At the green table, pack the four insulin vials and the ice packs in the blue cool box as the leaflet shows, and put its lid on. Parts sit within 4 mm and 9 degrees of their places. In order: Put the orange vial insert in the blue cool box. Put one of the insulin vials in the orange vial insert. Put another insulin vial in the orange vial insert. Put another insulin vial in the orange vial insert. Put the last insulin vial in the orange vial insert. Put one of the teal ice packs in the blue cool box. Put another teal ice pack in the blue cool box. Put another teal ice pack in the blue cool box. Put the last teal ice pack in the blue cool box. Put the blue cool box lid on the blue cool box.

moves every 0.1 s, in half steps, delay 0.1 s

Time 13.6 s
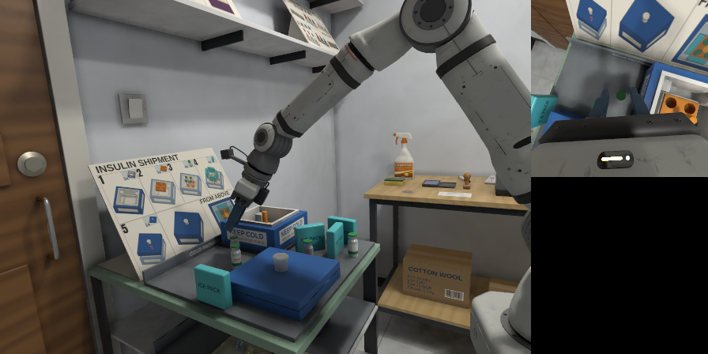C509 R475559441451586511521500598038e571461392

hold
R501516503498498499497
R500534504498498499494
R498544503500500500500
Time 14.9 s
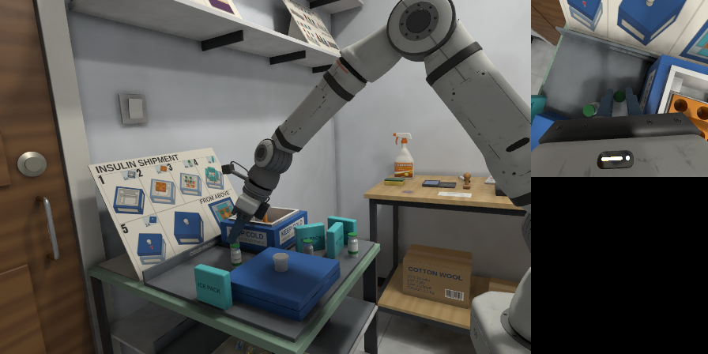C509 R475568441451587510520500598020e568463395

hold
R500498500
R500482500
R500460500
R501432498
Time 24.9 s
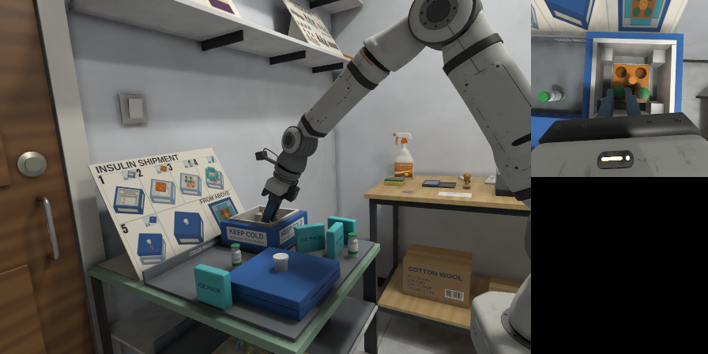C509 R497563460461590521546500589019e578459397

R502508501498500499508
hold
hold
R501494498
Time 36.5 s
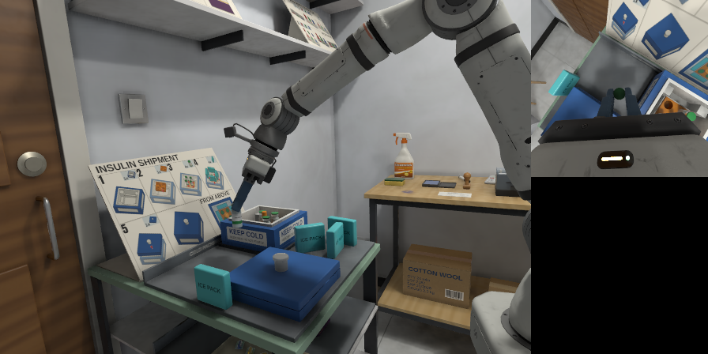C509 R481544438450587497494500600019e579457391

R524498605
R525508603
R523530592
R518550577
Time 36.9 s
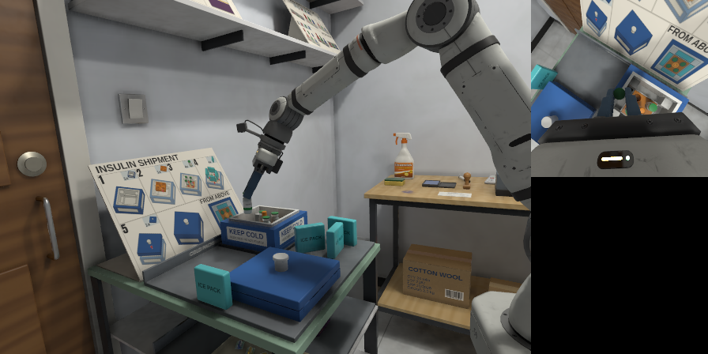C509 R486546459450587497494501600019e577461401

R510554549
R506546520
R503526502
hold
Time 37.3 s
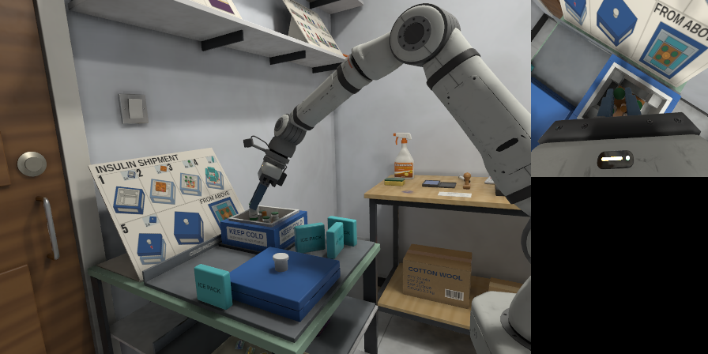C509 R488555466450587497494500600019e574465407

R500500500
hold
R500500500
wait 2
R500508500
R502518501
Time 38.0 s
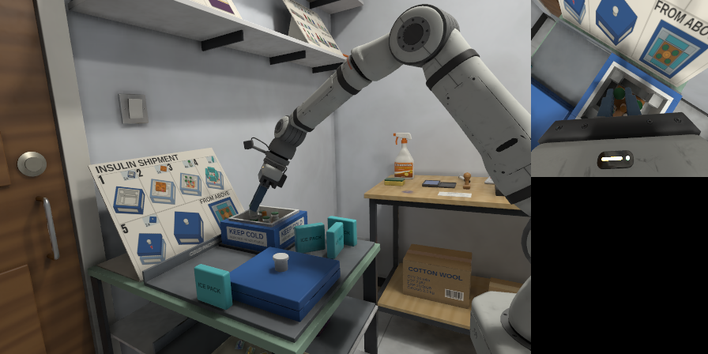C509 R488556466450587497494500600019e574465407

R502524501
R500526500
R500526500
R500524500
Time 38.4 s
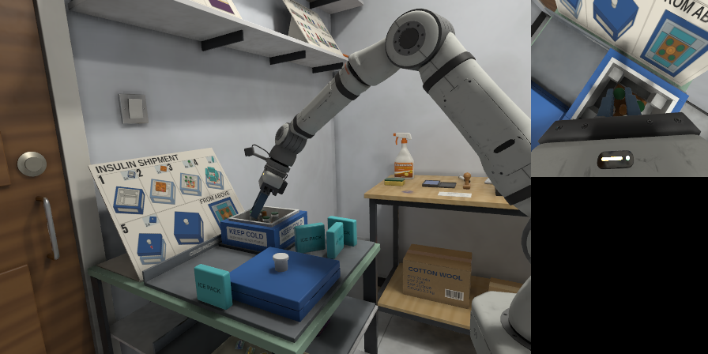C509 R488562466450587497494500600019e573466409

R502514501
hold
hold
R500504500500500500510
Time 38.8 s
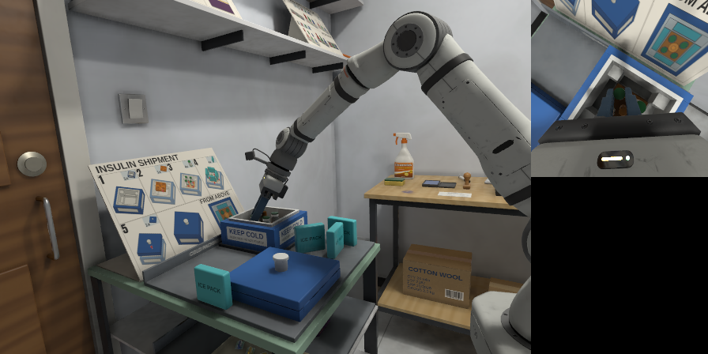C509 R488563466450587497494500600019e572467409

R500504500500500500508
hold
hold
R500496500
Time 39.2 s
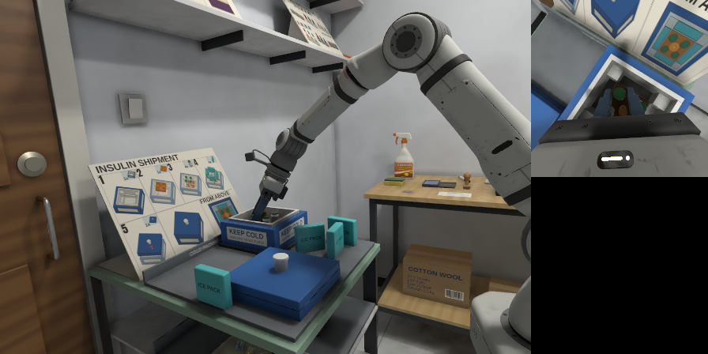C509 R488564466450586497494500600027e572467409

R500478500
R501460498501498498500
R513456494502490489500
R525464490502482478507
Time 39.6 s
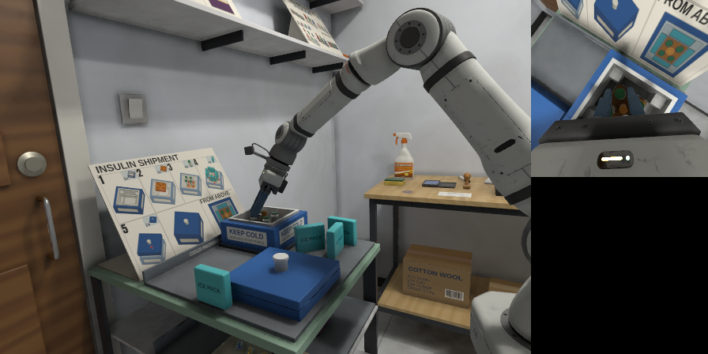C509 R489557466453588496491500600027e574465408

R539476487505478470500
R550488484506476468516
R556494483506476471500
R556498483506476471511
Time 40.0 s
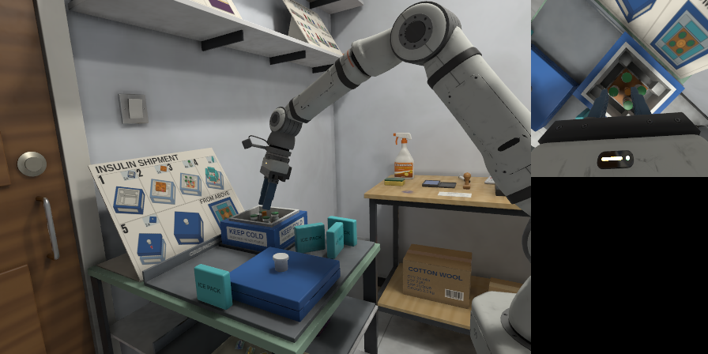C509 R499554463474596493474500597043e575464405

R557500481509476470500
R556502483511476471509
R556500485512476472500
R556500485512476472510
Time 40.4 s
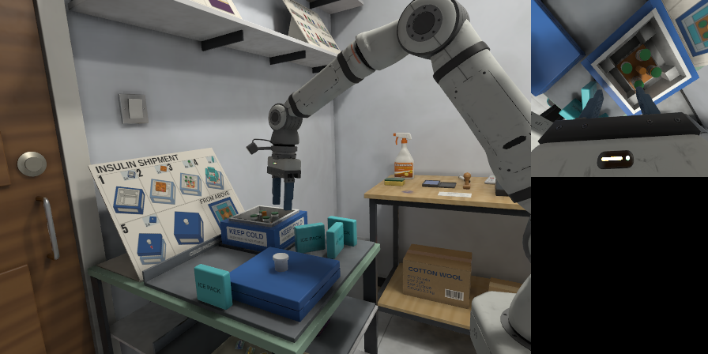C509 R511554459495600498457499591060e576461401

R554500484512476472500
R553498486514476473509
R553498486517476473500
R555498487519476474509
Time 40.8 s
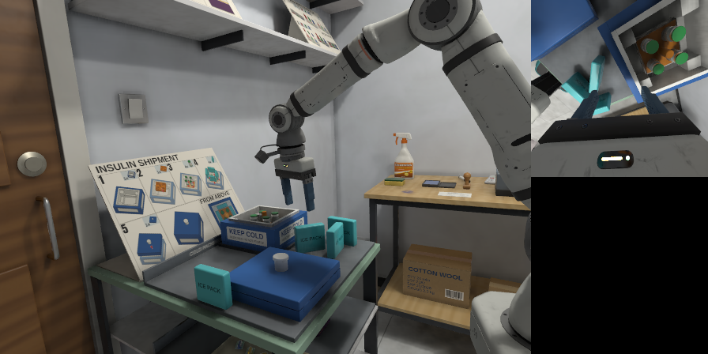C509 R522554456514598510442500581078e579458395

R553498486519476477500
R553498486518478478508
R556500485517480480500
R558504487517482484500
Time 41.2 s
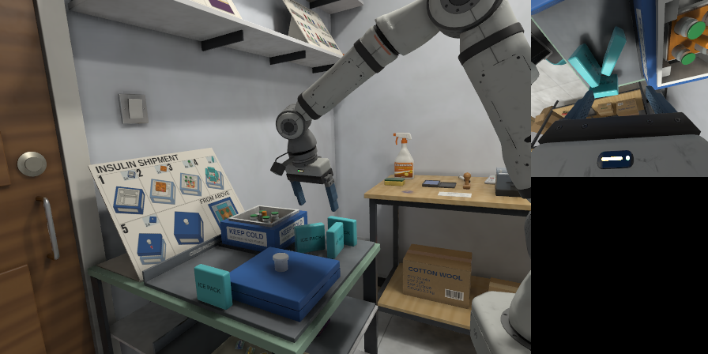C509 R534554453527593527429500570094e584455389

R554508484511488490500
R546510484
R527508491
R509502496
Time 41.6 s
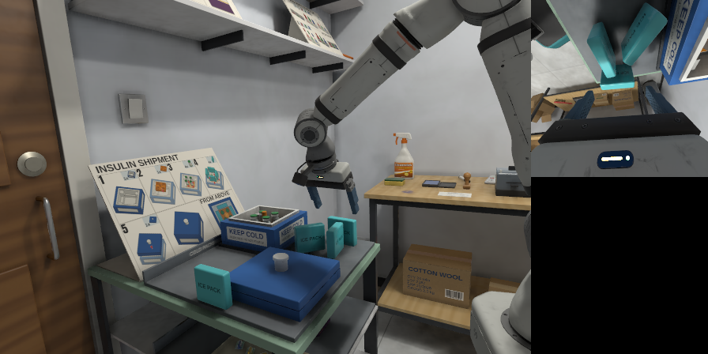C509 R544555450529590533425500566094e589453385

hold
hold
hold
R511510512
R523522524500498500494
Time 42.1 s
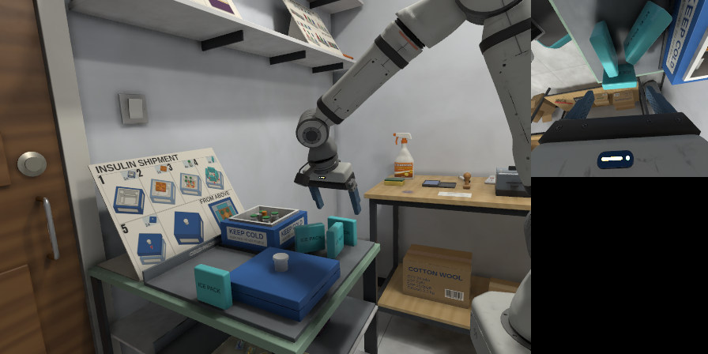C509 R544556451529590533425500567094e589453385

R521536523
R511538512
R504526505
hold
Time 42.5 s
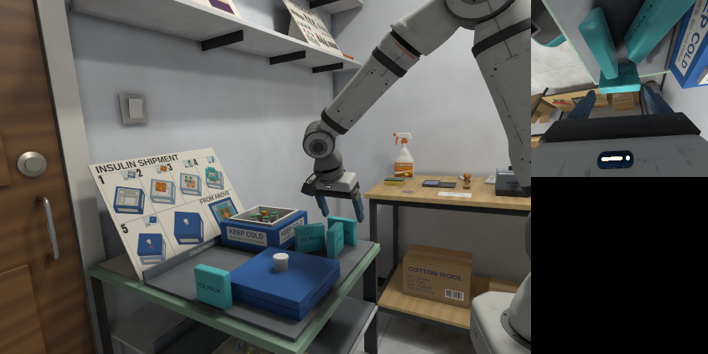C509 R548563454529590533425500566088e587454388

hold
R500498500500500500460
R500500500500500500460
R500500500500500500460
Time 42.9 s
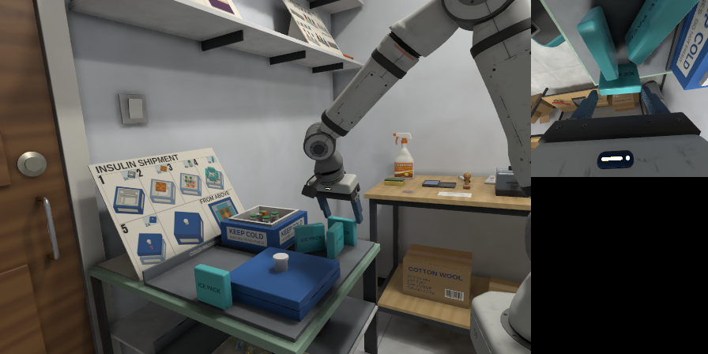C509 R548563454529590533425500566076e587454388

R500500500500500500490
R500498500500500500490
R499482502500500500490
R496462502
R485438509500498500500
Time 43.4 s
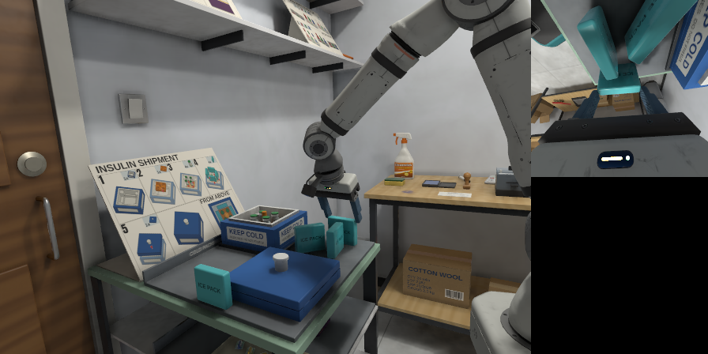C509 R547560455529590533425500566075e589453387

R468422518500494500500
R450424530500492500500
R436438538500494500500
R424458547500494500500
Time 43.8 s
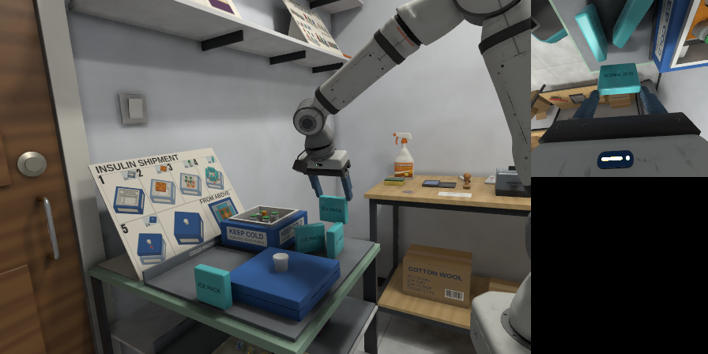C509 R539545459527590534422500563075e587454388

R415476549500492500500
R412488551502492501500
R413494552502494501500
R416498551502494501500
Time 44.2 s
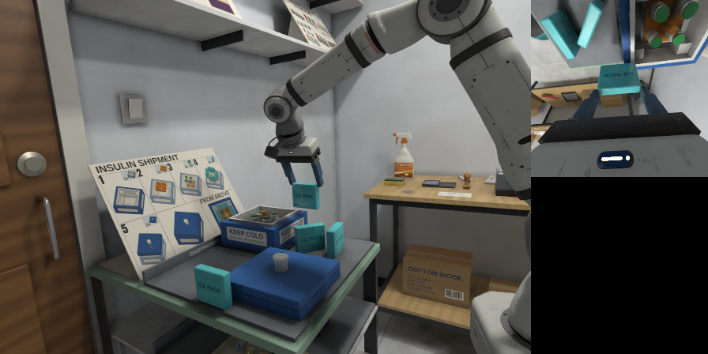C509 R521540470526590535419500559075e574461397

R421504547502494501500
R437508536
R456510525
R478504512
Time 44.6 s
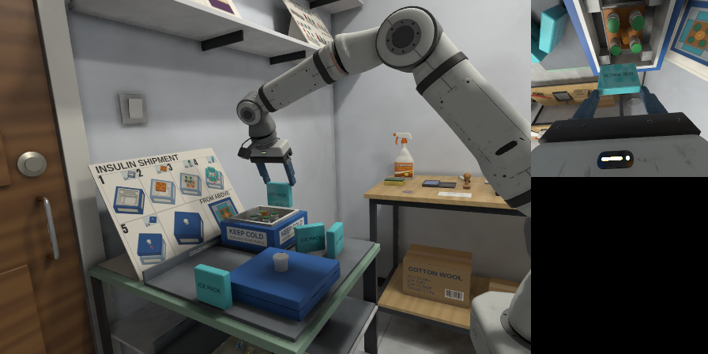C509 R506541479525590536418500557075e563469404

hold
hold
hold
hold
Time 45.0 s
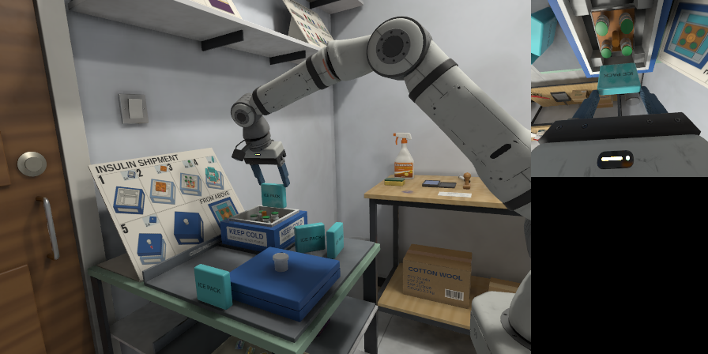C509 R504542480524590536418500557075e562470404

hold
hold
R501512503
R502528504
R502542504
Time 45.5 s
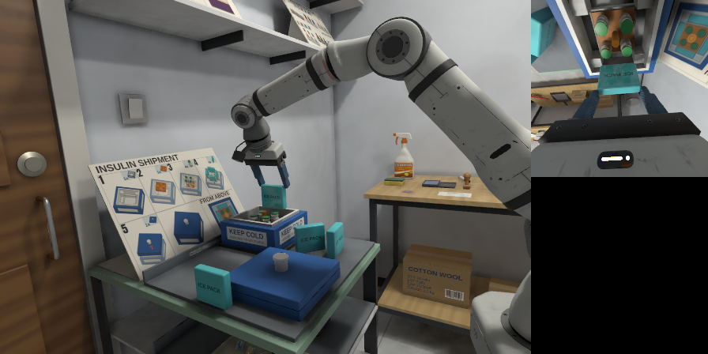C509 R504545481524590536418500557075e562471405

R502548501
R500548500
R500544500
R502538501
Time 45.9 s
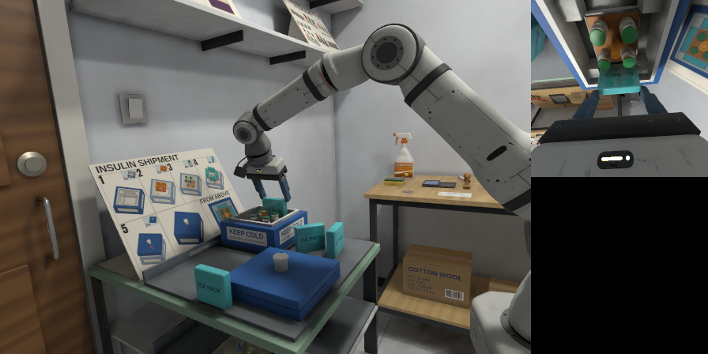C509 R505555481525590536418500557075e560473406

R502530501
R502516501
hold
hold
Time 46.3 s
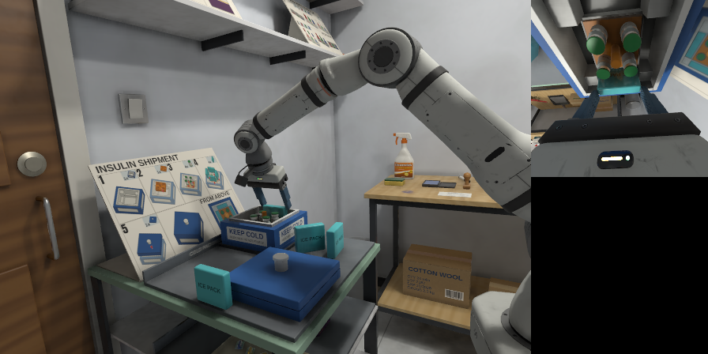C509 R505558481525590536417500556075e559473407

R500506500500500500510
R500506500500500500509
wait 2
R502498501500500500500
hold
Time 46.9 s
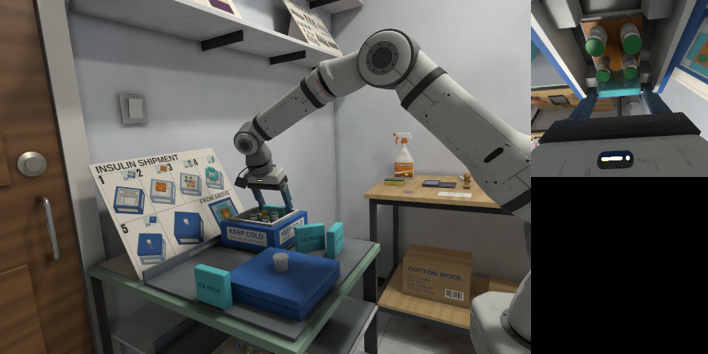C509 R505559481525590536417500556084e559474407

R500490500
R498472499500496500500
R506466487500488500500
R517474468500476500500
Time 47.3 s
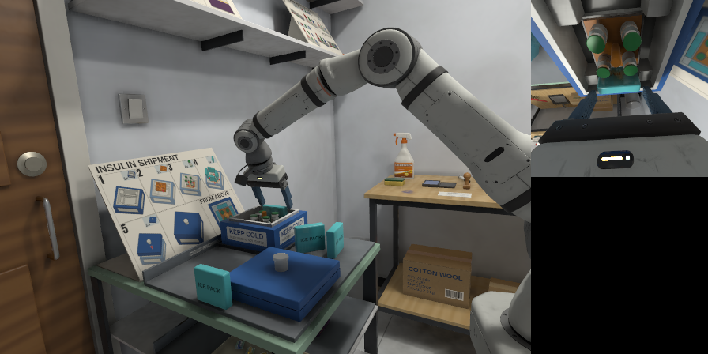C509 R505555481524590537416500554084e561471406

R524484454500466500503
R527490446500462500500
R529496445500462500504
R528498447500462500500
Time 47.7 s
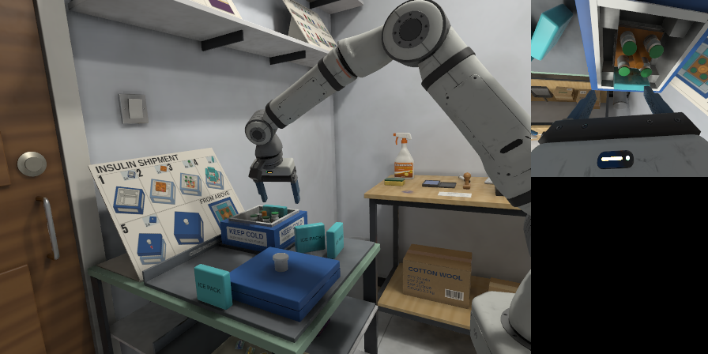C509 R510553471514590542405500532088e572462396

R527498446500462500500
R528500444500462500500
R528500444498464499504
R528500444498464499500
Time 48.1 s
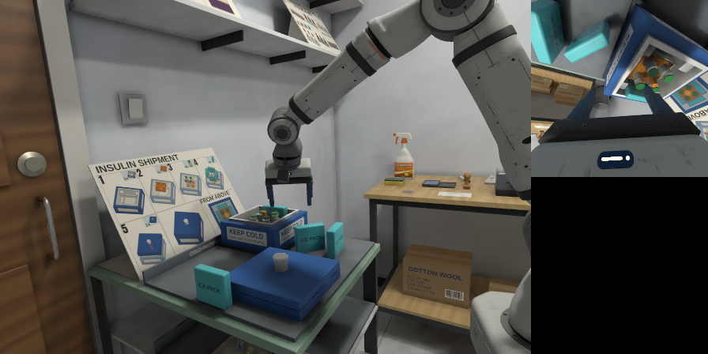C509 R516553459502590544400500504092e583455387

R529502442500464500500
R533504440500468500500
R530506444498476499500
R525510452
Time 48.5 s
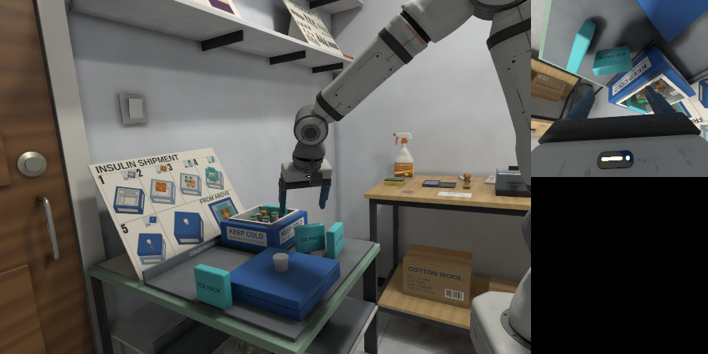C509 R522553446491590543402500479092e594451379

R517510468
R510506485
R502502497
hold
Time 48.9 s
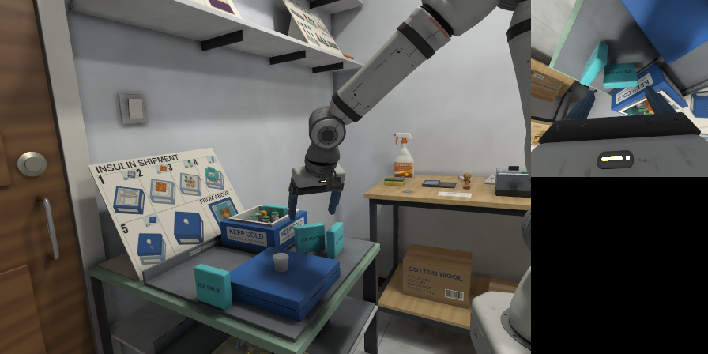C509 R525555441490590542403500476092e597450377

hold
hold
R494512517
R489524533499500502496
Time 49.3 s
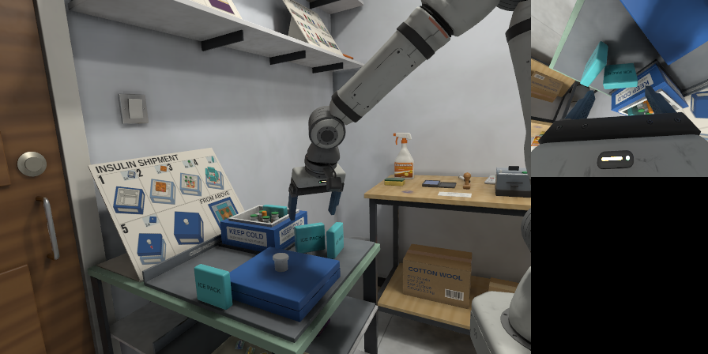C509 R525555441490590542403500477092e595450378

R491538530
R495540516
R497526505
R499510502
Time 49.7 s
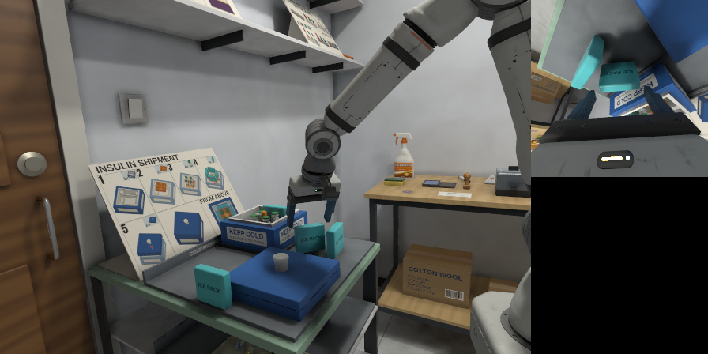C509 R523563446490590542403500477088e590452382

hold
R501498498502498501460
R500500500500498500460
R500500500500500500460
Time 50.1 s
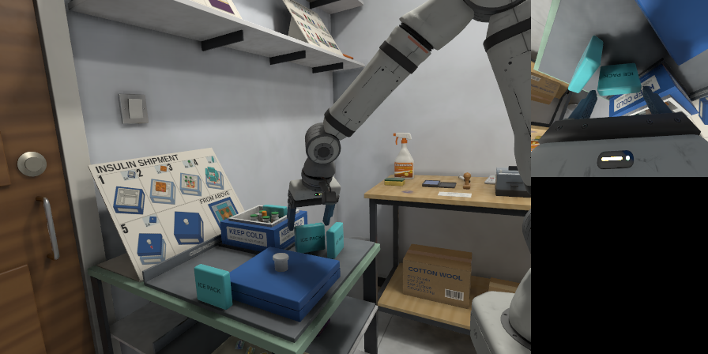C509 R523563446489590542403499476076e590452382

R500500500500502500490
R500496500500500500490
R500478500500496500490
R500454500500492500500
